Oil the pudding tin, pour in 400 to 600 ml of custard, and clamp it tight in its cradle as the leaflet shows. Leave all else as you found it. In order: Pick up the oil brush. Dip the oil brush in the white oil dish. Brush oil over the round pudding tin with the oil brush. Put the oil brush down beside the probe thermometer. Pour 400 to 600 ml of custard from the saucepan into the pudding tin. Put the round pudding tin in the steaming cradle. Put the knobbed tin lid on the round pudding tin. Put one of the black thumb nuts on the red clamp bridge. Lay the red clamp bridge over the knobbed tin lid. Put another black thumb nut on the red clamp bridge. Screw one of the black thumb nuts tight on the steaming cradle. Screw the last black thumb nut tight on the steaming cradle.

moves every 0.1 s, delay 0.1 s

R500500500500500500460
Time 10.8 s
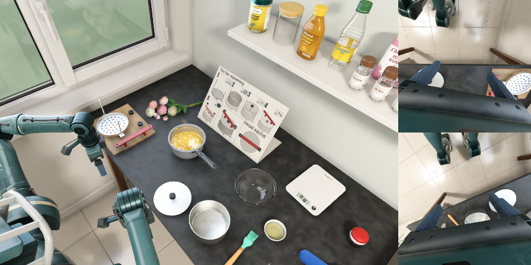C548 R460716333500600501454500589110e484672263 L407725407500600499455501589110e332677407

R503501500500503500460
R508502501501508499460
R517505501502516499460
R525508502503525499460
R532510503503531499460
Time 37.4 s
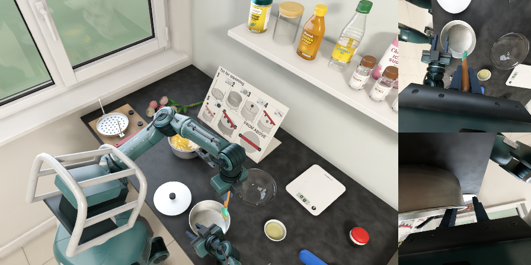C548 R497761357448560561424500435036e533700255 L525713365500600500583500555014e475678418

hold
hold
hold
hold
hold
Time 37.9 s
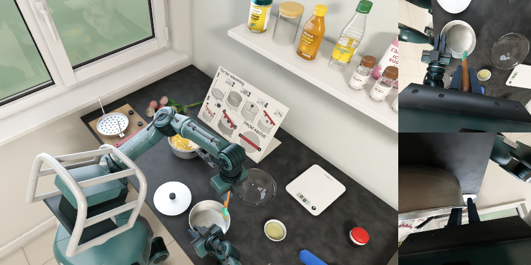C548 R497761357448560561424500435010e533701255 L525713365500600500583500555014e475678418

hold
hold
hold
hold
L493504502499500499500
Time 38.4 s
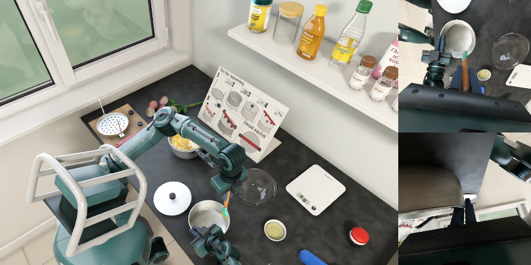C548 R497761357448560561424500435005e533700255 L525713365500600500583500555014e475678418

L484508504497500498500
L475513507495500497500
L470517508494500496500
L475525507494500497500
L483531505496500499500
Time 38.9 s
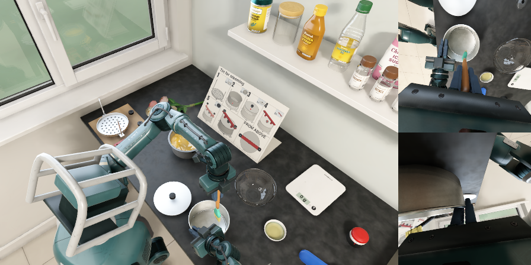C548 R497761357448560561424500435005e533700255 L516718367505600494583499556014e470681429

L493536502498500500500e495516513
L498535501
L500527501
L500516500
hold
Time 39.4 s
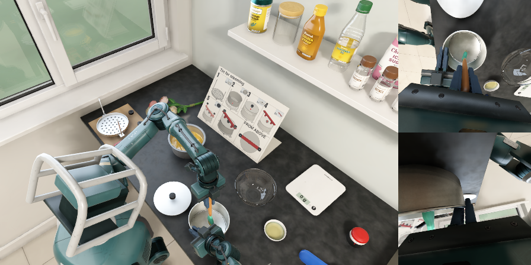C548 R497761357448560561424500435005e533701255 L511734368506599490583500556014e467689436

L500502500
hold
hold
L500501500
L500503500
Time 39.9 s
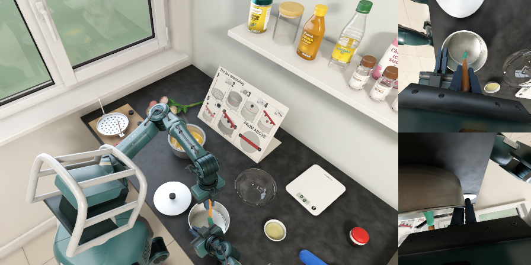C548 R497761357448560561424500435005e533701255 L511736368506599490583500555014e467690437

L500505500
L500506500
R500500500500500500500 L500500500
hold
hold
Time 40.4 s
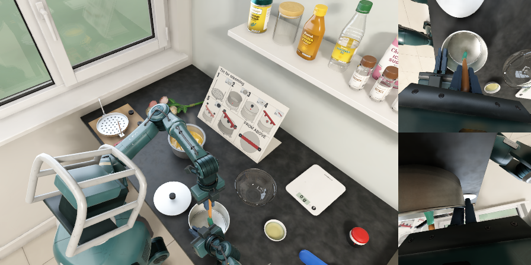C548 R497761357449560561424500435005e533701255 L511737368506599490583500556014e467691437

hold
hold
hold
L500501500
L499502500
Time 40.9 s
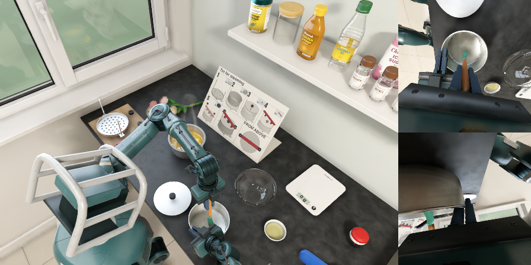C548 R497761357449560561424500435005e533701255 L511737368506599490583500556014e467691437

L496502502500499500500
L493502503
L490502498
L490502491
L497502486
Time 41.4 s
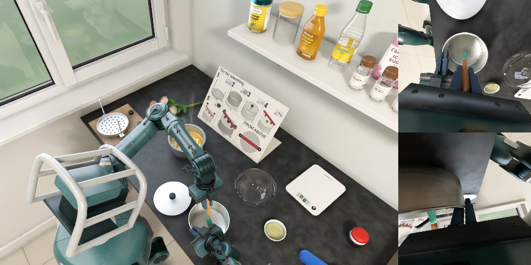C548 R497761357449560561424500435005e533701255 L509737369508599490583500556014e466691438

L507502486
L515502491
L518502500
L515502510
L509502517
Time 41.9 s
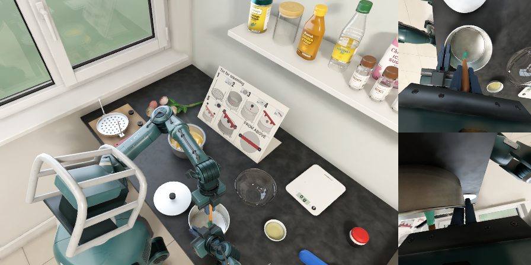C548 R497761357449560561424500435005e533701255 L512737364506599490583501556014e470691434

L500502520
L492502519
L485502516e485498513
L481502511
L479502504500501503500
